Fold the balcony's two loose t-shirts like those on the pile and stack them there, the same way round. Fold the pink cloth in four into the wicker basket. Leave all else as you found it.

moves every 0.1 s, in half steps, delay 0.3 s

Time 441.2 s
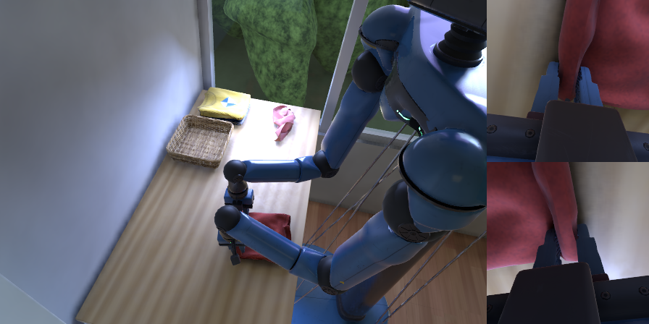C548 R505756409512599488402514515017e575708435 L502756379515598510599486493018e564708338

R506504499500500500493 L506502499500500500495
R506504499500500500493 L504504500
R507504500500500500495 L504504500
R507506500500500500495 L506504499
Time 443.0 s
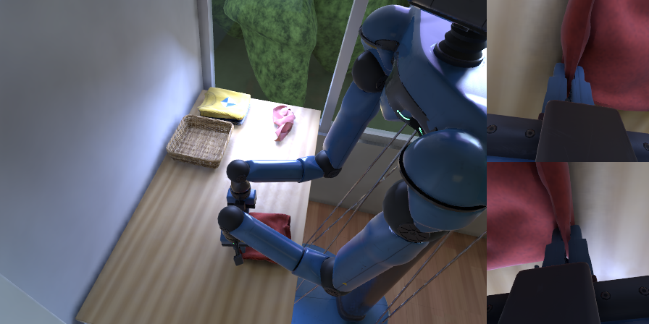C548 R507756409511599488402513515008e577708435 L504756379514598510599486493009e566708337

R506456501504494521500 L506452499500504523500
R504450500503494525500 L506448499500504526500
R504450500502496527500 L504448498502502527500
R503448499502498527500 L503448499503500525500
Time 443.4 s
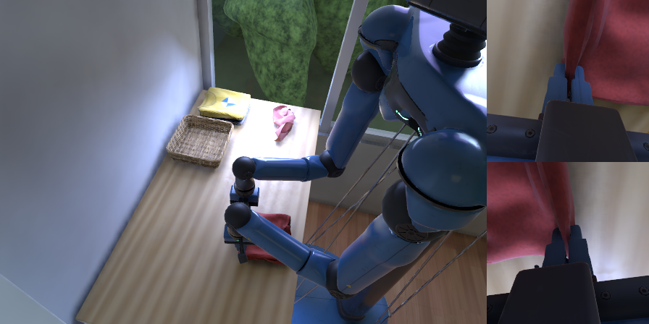C548 R508750409503599489401504512008e581709436 L504751379505599510600496492009e569709335

R501446498502500527500 L502446501503500525500
R498446499503500525500 L497446501502500527500
R494448501503500525500 L493448500502500527500
R487446502503500525500 L487446502501500524500
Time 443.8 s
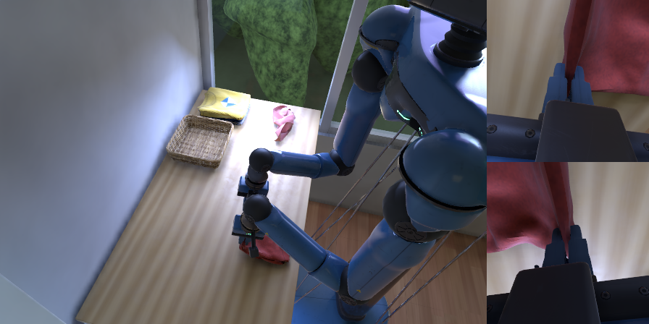C548 R508737409480598491402481510008e590709439 L505737379482598512598519490009e578709331

R480446502501500524500 L480446502503500523500
R473450502503500523500 L473448502503500523500
R469452504503500523500 L470452503501500522500
R467456503502500520500 L467456503502500520500
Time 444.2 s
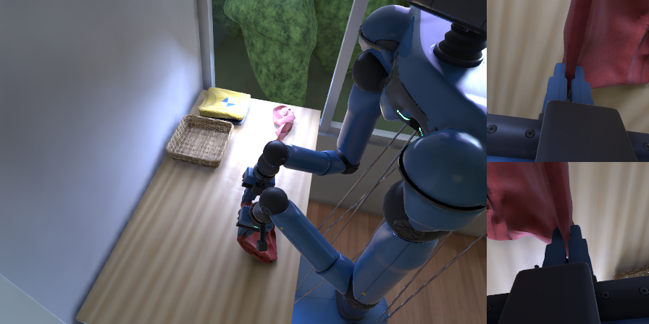C548 R507727409464593493407465509008e593709440 L503727379466593514593535491009e580709329

R463460503503500518500 L465460504503500518500
R458462503503500518500 L457462504501500517500
R456464503501500517500 L456466503501500514500
R460474504501500514500 L461474502502500513500
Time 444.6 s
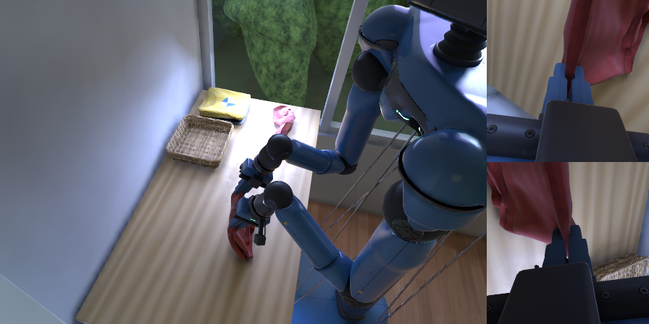C548 R499716410449586495414449508008e590709439 L495715380450585516586551492009e578709331

R472484504501500510500 L470482503501500510500
R485490502 L485492502
L497496501501500503500
hold
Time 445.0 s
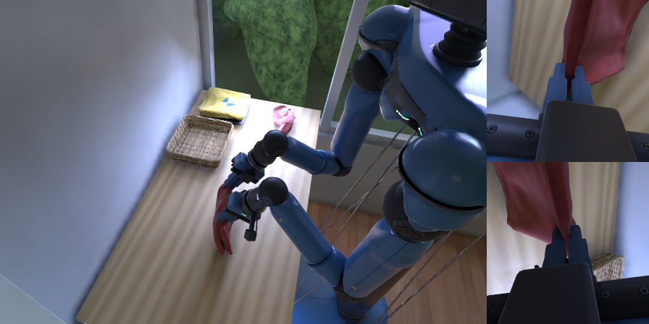C548 R491710411441581495419442508008e586709437 L488710380443581516581558492009e574709333

hold
hold
hold
hold
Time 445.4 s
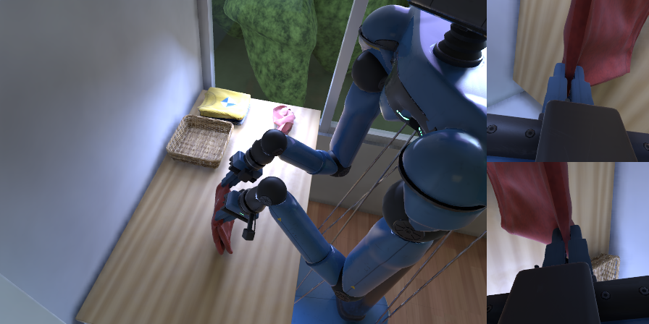C548 R490709411440580495420440508008e585709437 L487709380442580516580560492009e574709334

hold
hold
hold
hold
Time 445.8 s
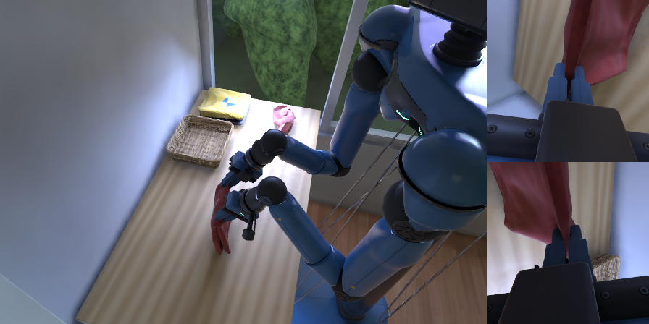C548 R490709411440580495420441508008e585709437 L486709380442580516580560492009e574709334

hold
hold
hold
hold
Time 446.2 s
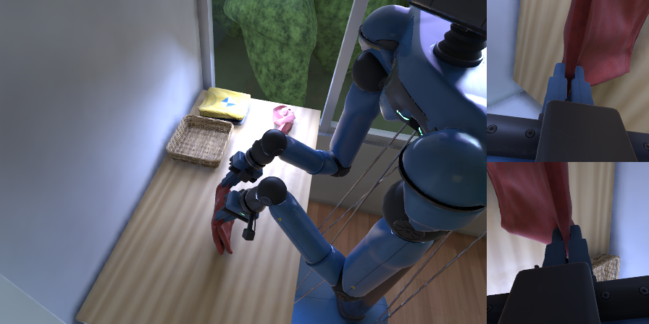C548 R490709411440580495420441508008e585709437 L487709380442580516580560492009e574709334

L500498500
R500492500e500494500 L500492500e499494502
R500478500e500480500 L500480500e500480500
R500464500e502466501 L500464500e500466500
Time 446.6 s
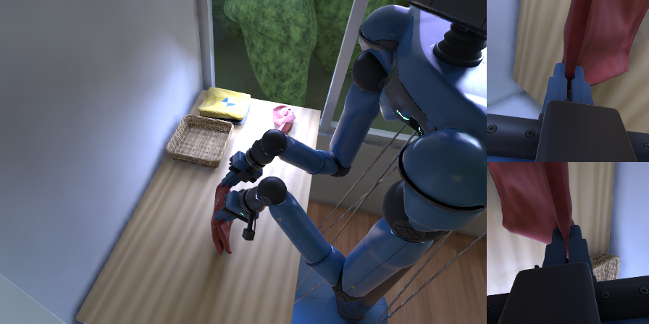C548 R490709411440580495420441508008e585709437 L487709380442580516580560492009e574709334

R500454500e498458499 L500452500e496458502
R500448500e497458498 L500448500e495458504
R500450500e497458498 L500452500e496458502
R500458500e502460501 L500458500e500460500
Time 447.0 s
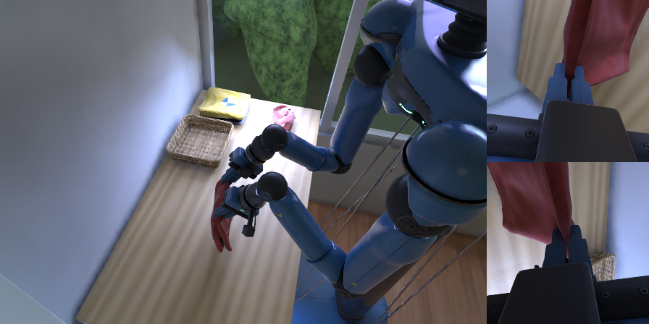C548 R490704411440580495420441508008e585705437 L486703381442580516580560492009e573705334

R500460500e502460501 L500460500e501460498
R502458501e502460501 L501460498e501460498
R502460501e502460501 L501460498e503460499
R500462500e502460501 L502460501e501460498
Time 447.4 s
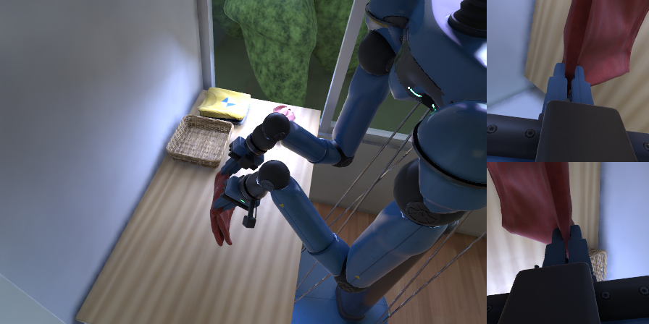C548 R489692411440580495420441508008e584693436 L486692381442580516580560492009e572693334

R500464500e503460502 L502464501e504460498
R500472500e510462504 L500474500e509462494
Re510478504 Le508478495
hold
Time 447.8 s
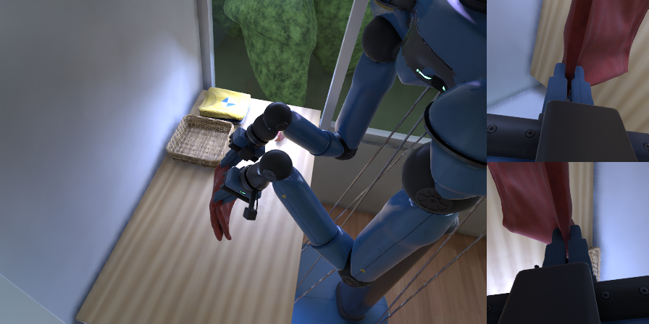C548 R490683411440580495420441508008e584685437 L486683381442580516580560492009e573684334

L500498500
hold
hold
hold
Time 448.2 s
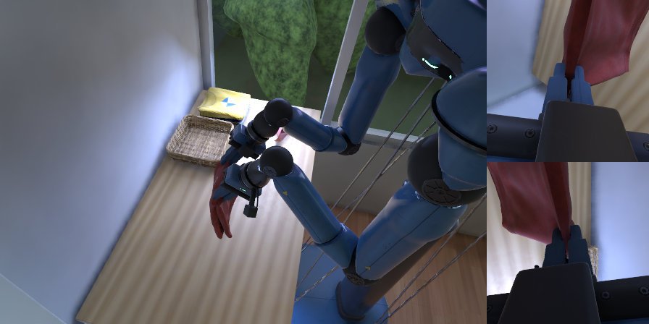C548 R490682411440580495420441508008e585682437 L487682381442580516580560492009e574682334

B500499499
B499493494
B497483487
B495473480
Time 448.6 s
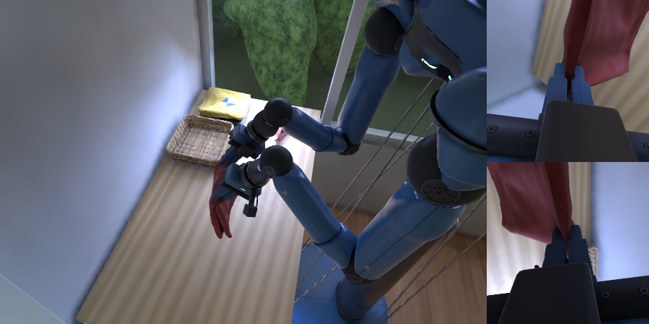C548 R490682411440580495420441508008e585682437 L486682381442580516580560492009e573682334

B493464473
R504498512 B492458468
B491455466
B491456466
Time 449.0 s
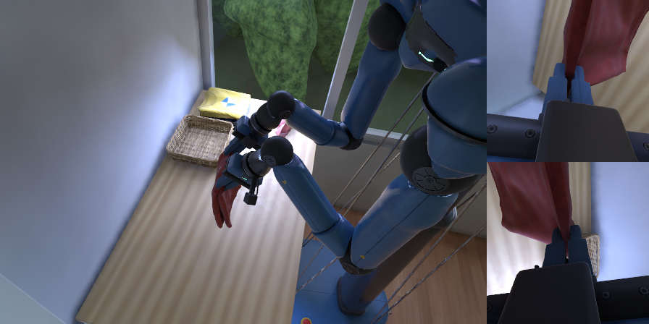C548 R494682427440580499420441512008e592682449 L489682397443580520579560488009e574682346

B491459468
B493465472
B495473479
B497483487
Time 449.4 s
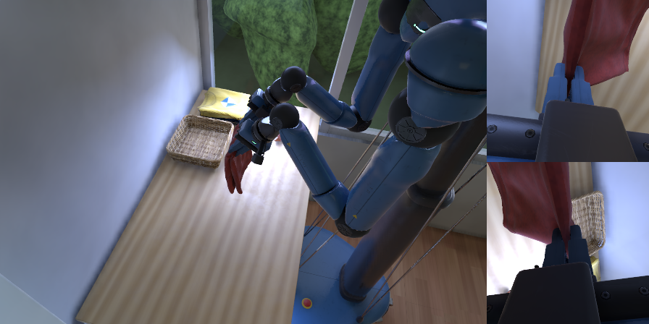C548 R506682459440580505422441521008e605682468 L498682429445580525578560479009e576682368

B499493494
B501491493
B503480486
B505466477
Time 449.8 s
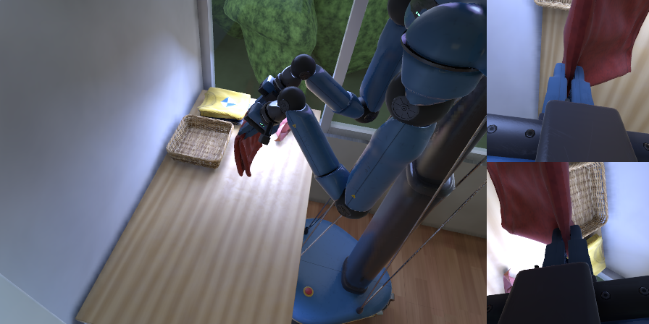C548 R512682472440580507423440524008e611682476 L503682443446580527576560476009e578682378

B506456470
B507449466
B507447464
B506451466
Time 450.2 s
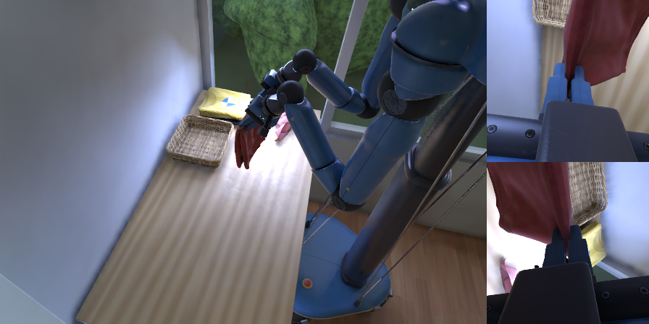C548 R517682488441580512425440528008e617682489 L506682460449580532575560471009e578682393

B505459471
R498496485502502501500 B504469478
B503482487
hold
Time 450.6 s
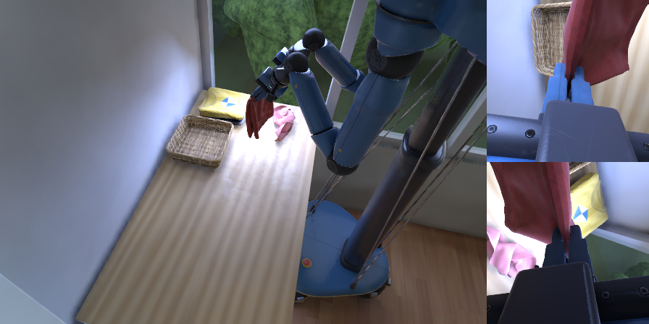C548 R530682523442580517428441537008e628682511 L516682496452580536571560463009e579682419

hold
hold
hold
hold
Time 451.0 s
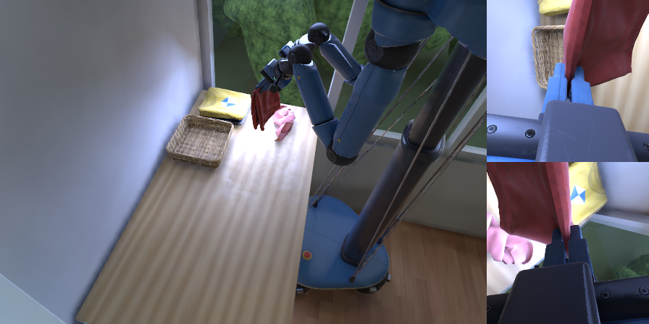C548 R533682529443580519430440539008e631682515 L518682502453580537570560462009e580682424

hold
hold
hold
hold
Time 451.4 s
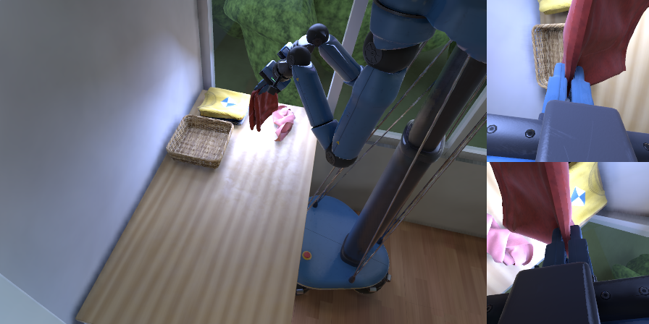C548 R532682528443580519430440538008e631682515 L518682501453580538571560462009e580682424

hold
hold
hold
hold
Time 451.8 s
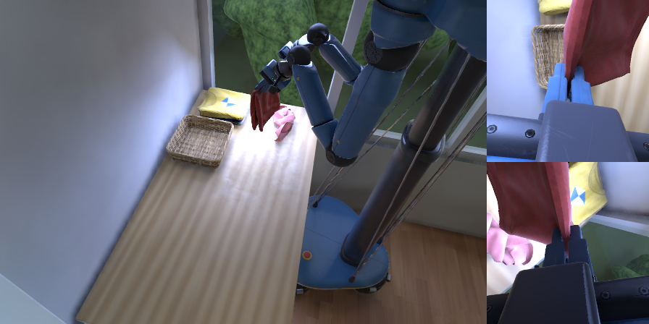C548 R532682528443580519430440538008e631682515 L518682501453580538571560462009e580682424

hold
hold
hold
hold
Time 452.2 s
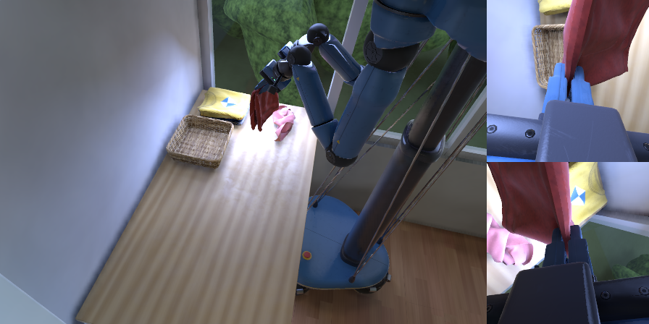C548 R533682528443580519430440538008e631682515 L518682501453580538571560462009e580682424

R492498509 L493498507
R483496520501498503500 L484496518501498503500
R470496533501496503500 L475496529501496503500
R462496540501496503500 L468496537501494503500
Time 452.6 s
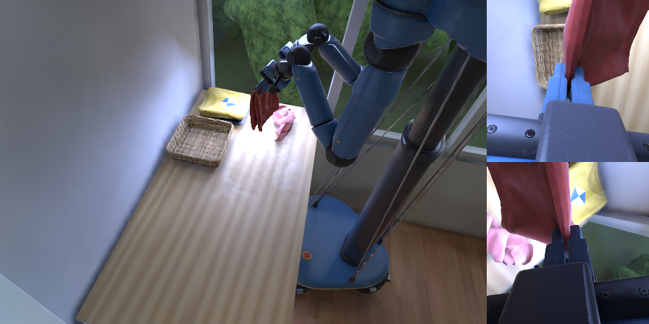C548 R532682528443580519430440538008e631682515 L518682501453580538571560462009e580682424

R458496542502496504500 L463496538501494503500
R456494541502494504500 L463496538502496504500
R457494539502494504500 L464496536502496504500
R460496539502496504500 L464496536501494503500
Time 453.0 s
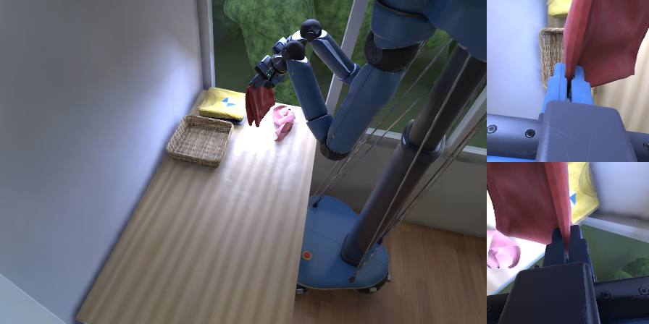C548 R525681535441579518429439536008e625681516 L512681508450579536571561465009e576681430

R460496539501496503500 L464496536502494504500
R457496539501494503500 L464496536502494504500
R455496538502494504500 L462498535501494503500
R455496538501496506500 L462498535502496504500
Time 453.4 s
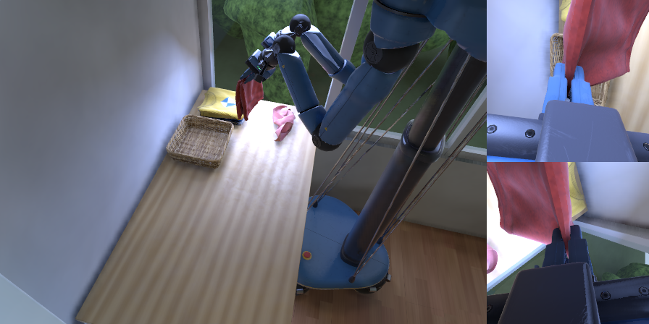C548 R516681544439577516429437532008e617680519 L503680517447577535571563468009e571679439

R456498537501496506500 L460498534502496504500
R456498537502494504500 L460498534501494503500
R456498537501494503500 L462498535501494503500
R456500537501496503500 L462498535502496504500
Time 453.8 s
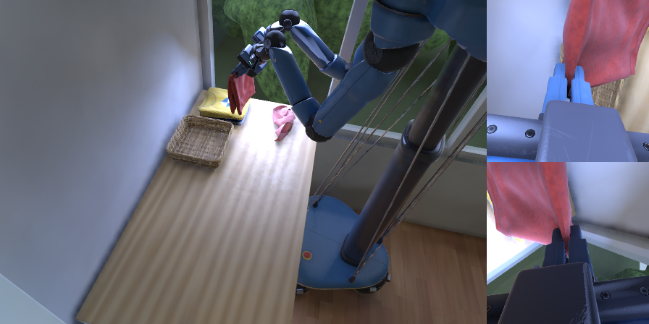C548 R505680554436575514430435528008e607677524 L493680526443575534570565472009e565675448

R455500538502496504500 L462500535502496504500
R454500537502494504500 L460502534501494503500
R454500537501496503500 L460500534501494503500
R455502536501496503500 L460500534501496503500
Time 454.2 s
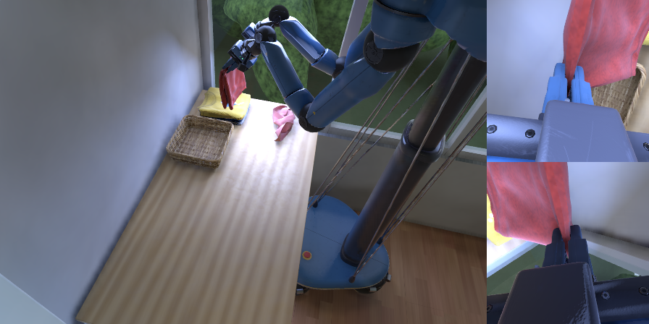C548 R496680561434574512429434525008e601675527 L486680533441574532570567475009e561672453

R454502533502496504500 L460502531502496504500
R453502530501496506500 L457504528502494504500
R453504527500494504500 L457504525501494503500
R452504525501494503500 L455504524501496503500
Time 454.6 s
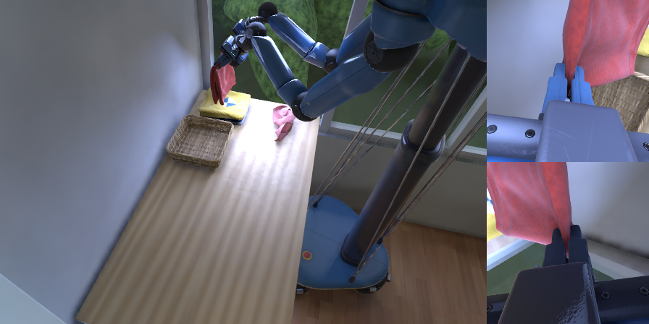C548 R485681570433573510430432522008e593670533 L477681540438573530570568478009e555667460

R450508524 L454510521
R451514522501498503500 L455514519502498501500
R451518519502498504500 L454518518501496503500
R454522518502498504500 L455522517
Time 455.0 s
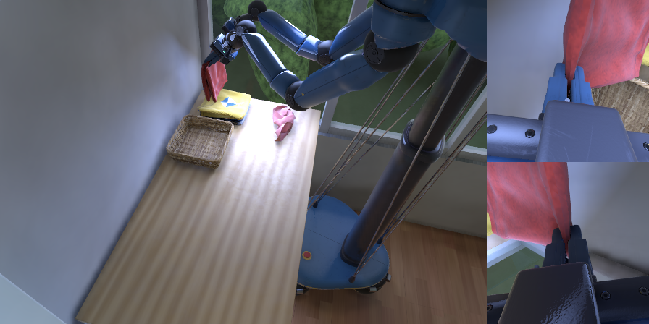C548 R474682576431572507430431519008e585664538 L466682546436572528569569481009e550662466

R461520514 L464520513502498501500
R473514509 L476514509
R487504502 L488506504
R498500499
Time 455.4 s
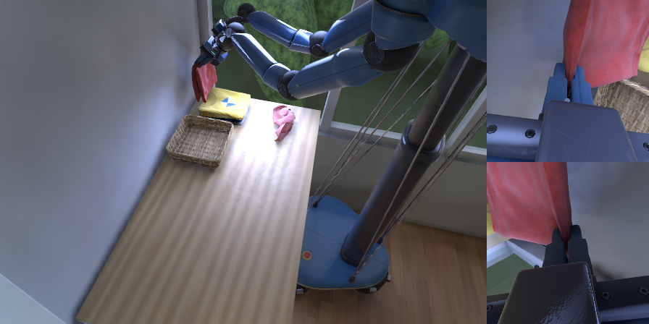C548 R463687581430571507431430517008e576655542 L455687551435571527569570483009e543653472

hold
hold
hold
R500500500500498500500
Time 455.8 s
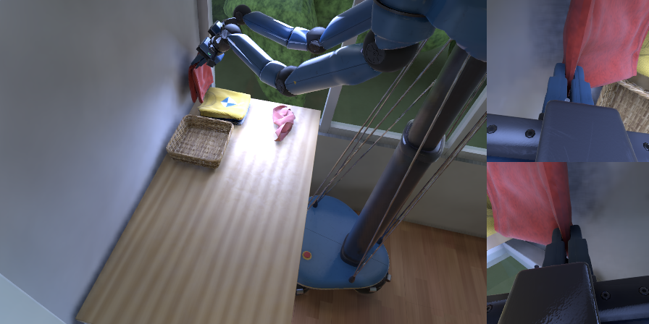C548 R461688581430571507431430517008e574654543 L454688551435571527569570483009e541652473

hold
hold
hold
L501498498
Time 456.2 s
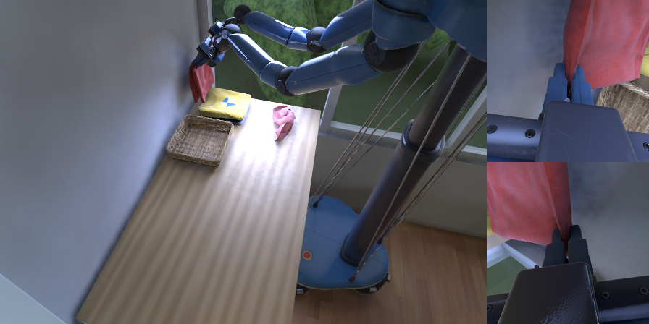C548 R461688581430571506431430517008e574654543 L454688551435571527569570483009e541652473

hold
hold
hold
hold
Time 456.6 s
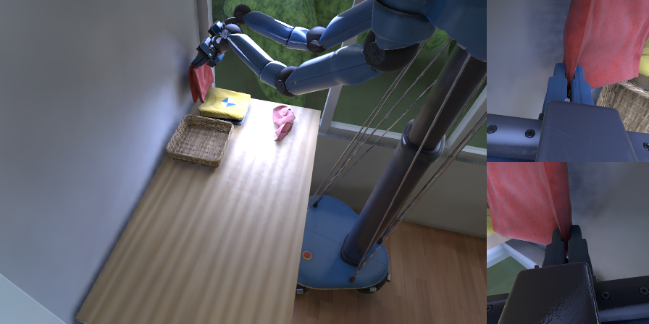C548 R461688581430571506431430516008e574654543 L454688551435571527569570483009e541652473

hold
hold
hold
R494504501 L494504501501500503500
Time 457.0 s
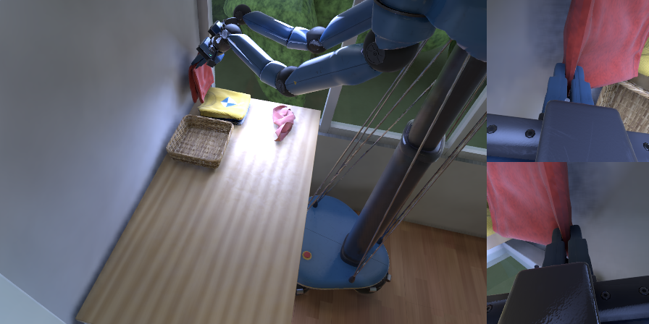C548 R461688581430571506431430516008e574654543 L454688551435571527569570483009e541652473

R488510504 L488512504
R487520506 L485520505
R487528506501498503500 L485526505
R491532504 L491532504
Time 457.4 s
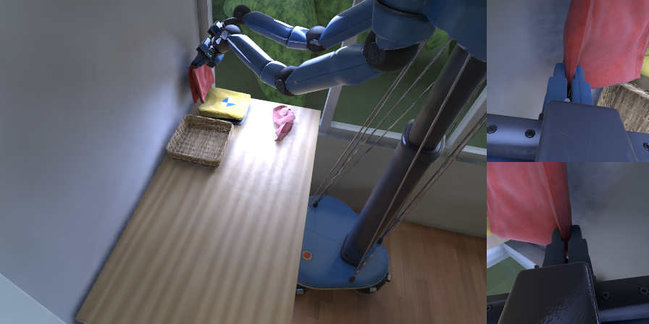C548 R460689581430571506431430516008e573652543 L453690552434570527568571483009e541651473

R499534502 L499534502
R506530499 L504530500
R508522498 L508522498
R519514495 L520514494
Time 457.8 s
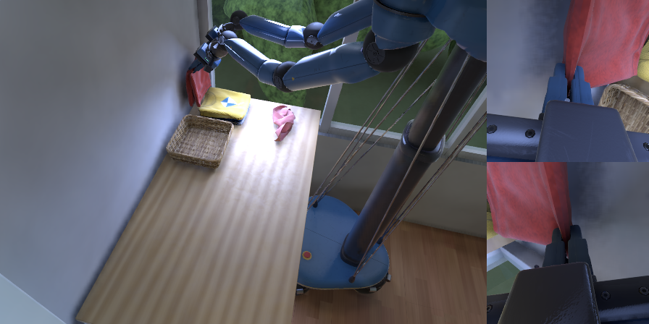C548 R457696582429570506431429516008e572650544 L450696552434570527569571483009e539649474

R531510491 L533508492
R540506489 L539506491
R539504491 L540506489
R536506491 L537508490
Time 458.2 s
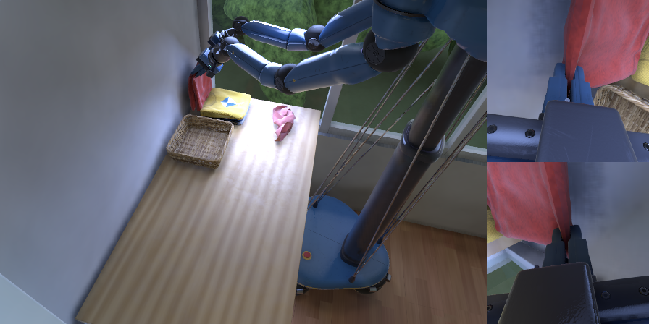C548 R460701582429570506431429516008e573652544 L453701552434570527568571483009e540651474

R534510490 L533510492
R533512492 L530510493
R530512493 L533512492
R530514493 L533512492
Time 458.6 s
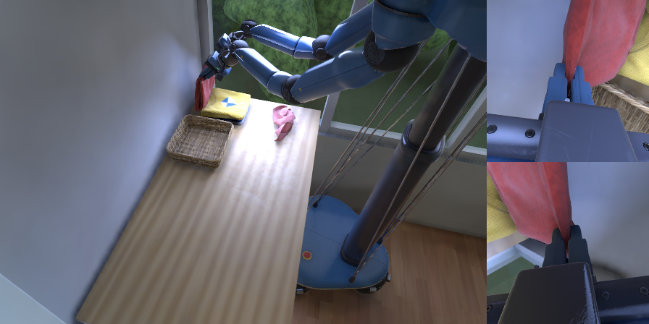C548 R470702579429570506431429516008e583662540 L462703550434570527568571484009e548659469

R530516493 L531516491
R530516493 L529518492
R528516493 L528518493
R522516495 L522516495
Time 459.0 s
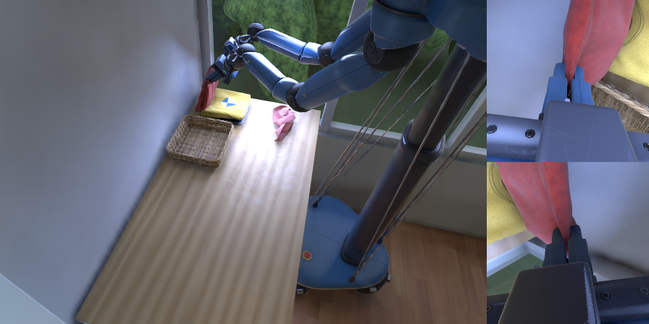C548 R477706578429570506431429516008e589667538 L469706548434570527568571483009e553663465

R515512495 L514512497
R508506498 L508506498
hold
hold
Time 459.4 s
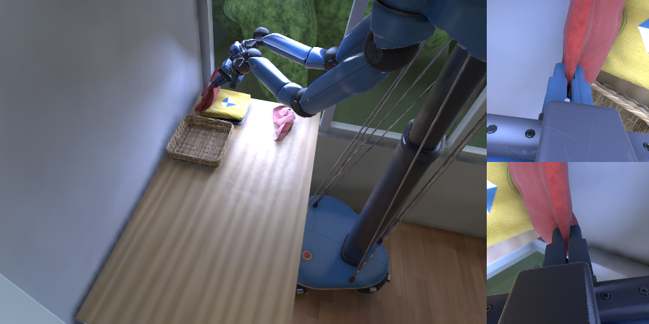C548 R482709576429570506431429516008e594670536 L474709547434570527568571483009e556666463

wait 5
R507504497 L507502500
R512510496 L514508497
R522516495 L522516495
R528518493500502500500 L528520493
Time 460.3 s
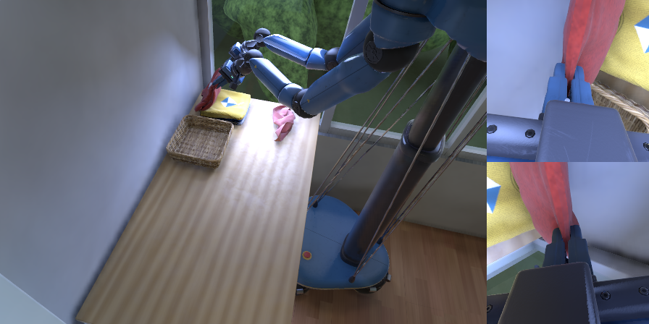C548 R482709576429570506431429516008e594670536 L475710547434570527568571483009e556666463

R528522493 L529522492
R526522492 L526522492
R526524492 L528524493
R525524494500500500500 L528524493
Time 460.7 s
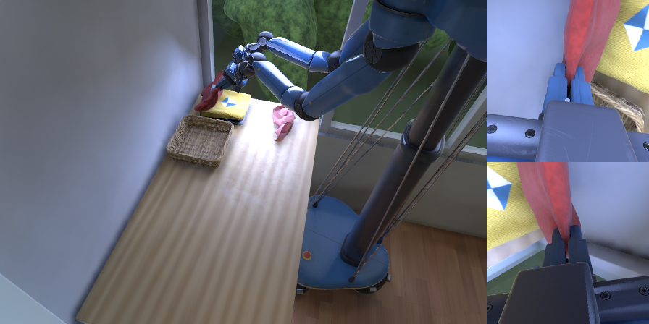C548 R487714575429570506431429516008e600673533 L480713546434570527568571483009e559669460

R526526492 L525524494
R525524494 L525526494
R525526494 L525526494
R525526494 L523526493
